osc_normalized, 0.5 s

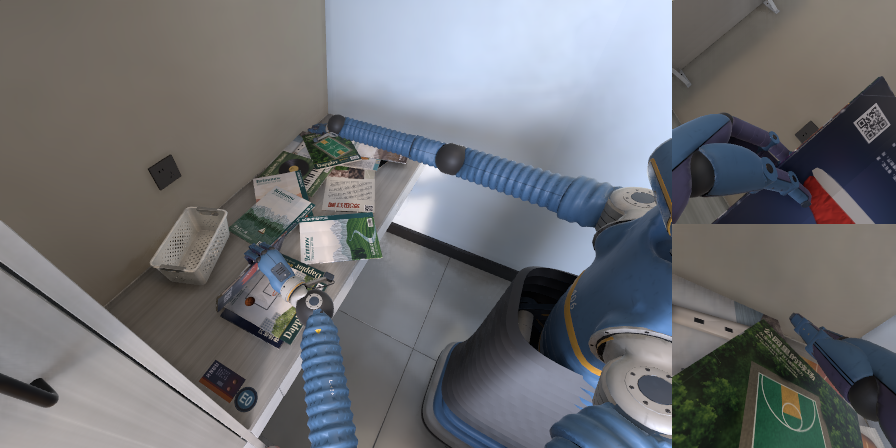R 1140 -489 765, 16 -13 -98, 77 -60 21, 31, tips 62 120 84, 27 161 111, 4 172 118, -18 159 117. L 869 281 949, 81 -18 -56, -54 12 -83, 2, tips 16 -33 144, 24 -50 141, 6 -49 141, -10 -49 137. Camera 433 611 1643, 34 -58 -74, -87 -50 -1

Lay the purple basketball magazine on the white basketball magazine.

[-0.005, -0.005, -0.003, 0.000, 0.000, -0.002, 0.46, 0.000, 0.000, 0.000, 0.000, 0.000, 0.000, 0.000, 0.000, 0.000, 0.000, 0.000, 0.000, -0.118, -0.007, -0.208, -0.027, -0.103, 0.008, 1.00, 0.000, 0.000, 0.000, 0.000, 0.000, 0.000, 0.000, 0.000, 0.000, 0.000, 0.000, 0.000]
